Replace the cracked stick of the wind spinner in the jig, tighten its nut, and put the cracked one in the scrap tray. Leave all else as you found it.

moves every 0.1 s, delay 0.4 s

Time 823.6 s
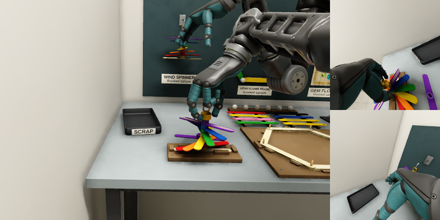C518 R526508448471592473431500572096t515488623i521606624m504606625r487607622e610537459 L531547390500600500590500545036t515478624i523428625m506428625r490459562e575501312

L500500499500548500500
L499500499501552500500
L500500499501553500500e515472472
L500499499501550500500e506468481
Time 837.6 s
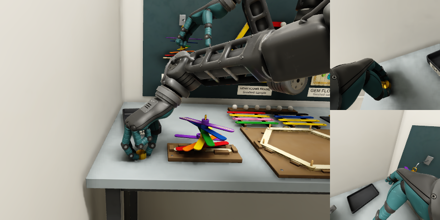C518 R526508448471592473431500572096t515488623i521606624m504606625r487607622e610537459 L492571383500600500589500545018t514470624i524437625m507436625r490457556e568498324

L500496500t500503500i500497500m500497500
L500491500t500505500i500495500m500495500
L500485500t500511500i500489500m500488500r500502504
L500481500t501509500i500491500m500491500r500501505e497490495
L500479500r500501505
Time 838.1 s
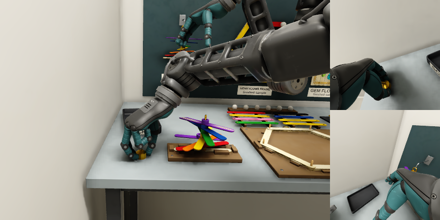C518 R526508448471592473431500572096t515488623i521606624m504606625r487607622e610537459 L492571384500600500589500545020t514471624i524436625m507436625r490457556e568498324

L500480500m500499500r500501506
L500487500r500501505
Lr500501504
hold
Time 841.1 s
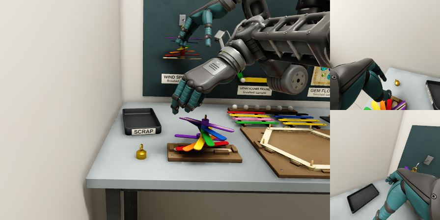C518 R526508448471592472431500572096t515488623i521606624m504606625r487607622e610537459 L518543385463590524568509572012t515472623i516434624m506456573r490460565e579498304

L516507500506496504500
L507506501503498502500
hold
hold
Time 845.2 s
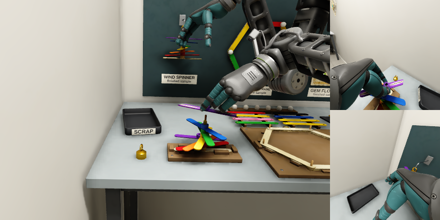C518 R526508448471592473431500572096t515488623i521606624m504606625r487607622e610537459 L530541389445575537556500583004t515466624i515439625m507455563r490457556e589509304

L455514528500512500500e481495519
L457516530500512500500e481498523
L461519534501511500500e483501527
L463520536501510500500e483503531
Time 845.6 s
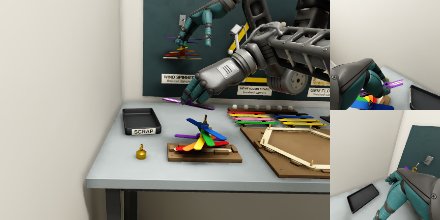C518 R526508448471592473431500572096t515488623i521606624m504606625r487607622e610537459 L518540395451576543566500575004t515466624i515439625m507455563r490457556e584506306

L467521539501509501500e484503536
L470521541501509501500e486504539
L474521543501508501500e487504542
L477521542501507501500e489504544
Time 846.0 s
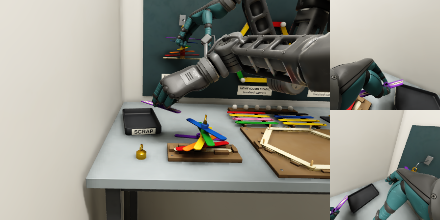C518 R526508448471592473431500572096t515488623i521606624m504606625r487607622e610537459 L501547408459576550577500564004t515466624i515439625m507455563r490457556e577505315

L483518537500505501500e492503540
L488514530500503501500e495502534
L493511522500502500500
L495507515
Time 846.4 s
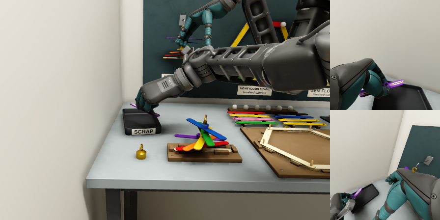C518 R526508448471592473431500572096t515488623i521606624m504606625r487607622e610537459 L490556426464575556584500554004t515466624i515439625m507455563r490457556e571506331

L497504508500501500500
hold
hold
hold
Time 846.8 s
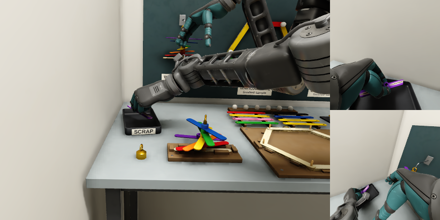C518 R526508448471592473431500572096t515488623i521606624m504606625r487607622e610537459 L485561437467575558586500550004t515466624i515439625m507455563r490457556e569507345

L502507500
L503513500
L504518500
L502517500
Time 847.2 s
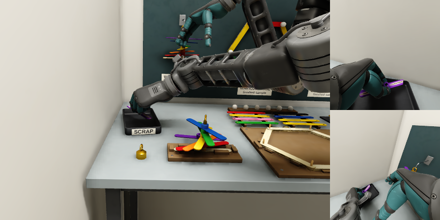C518 R526508448471592473431500572096t515488623i521606624m504606625r487607622e610537459 L485561439467575558587500550004t515466624i515439625m507455563r490457556e569507347

L501515500
L500511499t501494498i501506498
L500506500t500498499i500502499
L500503500t500501500i500499500
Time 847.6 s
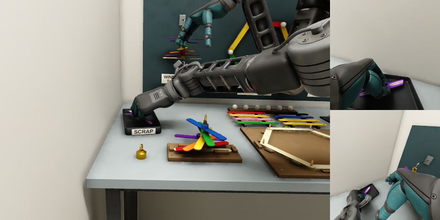C518 R526508448471592473431500572096t515488623i521606624m504606625r487607622e610537459 L486567439467575558587500550004t515466624i515439625m507455563r490457556e570509348

Lt500503500i500497500
L500501500t500505500i500495500
Lt500511500i500491500m500502503r500502504
Lt499512500i499491500m500503505r500501505
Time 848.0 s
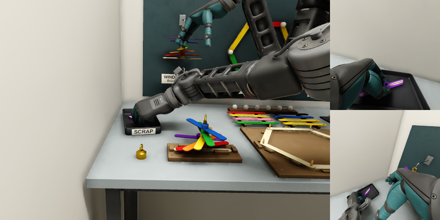C518 R526508448471592473431500572096t515488623i521606624m504606625r487607622e610537459 L486571438467575558587500550005t515467624i515438625m507455563r490457556e572510350

Lt499510500i500492500m500502508r500500506
Lt499507500i500494500r500501506
L500498500t499505500i500495500m500499506
L500494500t499501500r500502504e497495497
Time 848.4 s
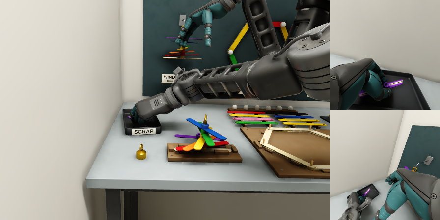C518 R526508448471592473431500572096t515488623i521606624m504606625r487607622e610537459 L486571438467574558587500550014t516473624i515432625m507456564r490458558e572511350

L500487500t500493499i500505499m500499502r500500501
L499482500t501489499i501509499m500500497r500500497
L502479499498502502500t500497500i500504500m500500501r500500501
L506480498494504505500t500500501m500500501r500500501
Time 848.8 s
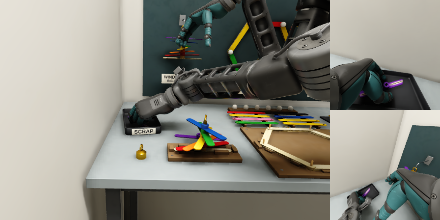C518 R526508448471592473431500572096t515488623i521606624m504606625r487607622e610537459 L486570438467575558587500550026t515482624i515424625m507457573r490459564e572511350

L510485497490507507500t500496500i500504500m500499500r500500501
L514491497488508509500t500499500i500501500m499499501r500500501e498494486
L516496496487509510500t500502500i500499500e498494486
L517498495486510510500
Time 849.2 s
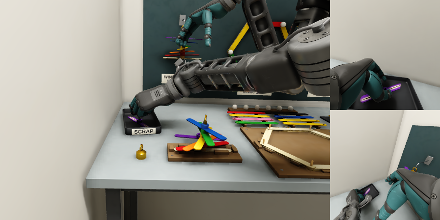C518 R526508448471592473431500572096t515488623i521606624m504606625r487607622e610537459 L486563438466575557587503548016t515475624i516430625m507457573r490460565e570508347

L517499495486510509500
L517499495486510508500
L517500495486510508500
L517500495486511508500
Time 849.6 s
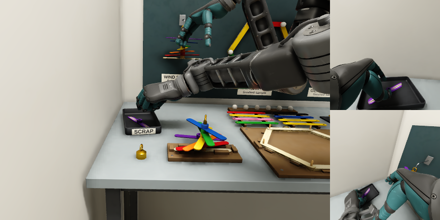C518 R526508448471592472431500572096t515488623i521606624m504606625r487607622e610537459 L492560436462579548591522536017t515475624i516430625m506456574r490460566e569506342

L517500495485511507500e496491490
L517500495485510507500e495489491
L517501496485510506500
L517501496485511506500
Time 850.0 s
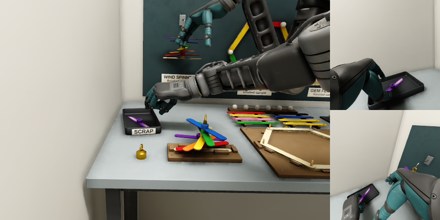C518 R526508448471592472431500572096t515488623i521606624m504606625r487607622e610537459 L499560433458583537591539517019t515477624i516429625m506456574r490460566e568504337

L517501495485511506500
L516501495485511505500
L517501495485511505500
L517501495485511504500e495487495
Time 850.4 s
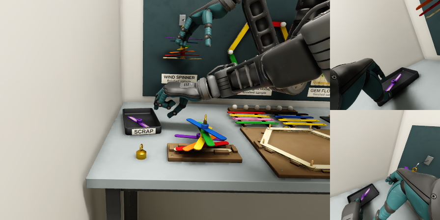C518 R526508448471592472431500572096t515488623i521606624m504606625r487607622e610537459 L506560431454585526587549494019t515477624i516429625m506456574r490460566e567501333

L517502495484510504500e494486497
L516502496484510504500e494486498
L517502496484511503500e495488498
L517501495484511503500e495488498
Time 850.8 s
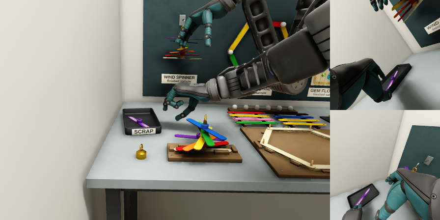C518 R526508448471592472431500572096t515488623i521606624m504606625r487607622e610537459 L512560428450585515580552470019t515477624i516429625m506456574r490460566e566497330

L517502495484510502500e494486500
L517502495484510502500
L517502496484510501500
L517502496483510501500
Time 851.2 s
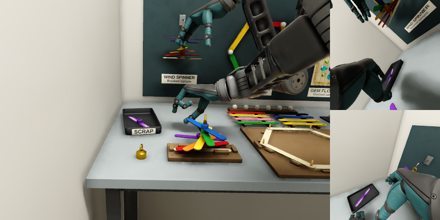C518 R526508448471592473431500572096t515488623i521606624m504606625r487607622e610537459 L519561426446584504570547447019t515477624i516429625m506456574r490460566e564492328

L517502496483510501500
L516502495484510501500e492482507
L517503495484510500500e492482509
L517502495483510499500
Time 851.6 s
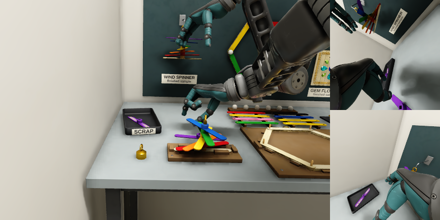C518 R526508448471592472431500572096t515488623i521606624m504606625r487607622e610537459 L526562423443582493560535428019t515477624i516429625m506456574r490460566e561487329

L516502496483509499500
L515502496485508499500
L511502497489506499500e498496504
Le501503499
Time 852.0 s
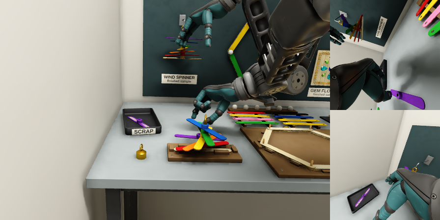C518 R526508448471592473431500572096t515488623i521606624m504606625r487607622e610537459 L532562420440578482548518414019t515477624i516429625m506456574r490460566e559480331

hold
hold
hold
hold
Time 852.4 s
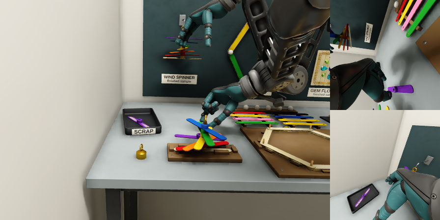C518 R526508448471592473431500572096t515488623i521606624m504606625r487607622e610537459 L538563418438574474539500408019t515477624i516429625m506456574r490460566e557476335

L495503498
L490507495
L489512494
L490515495t500495500i499503500
L494514497
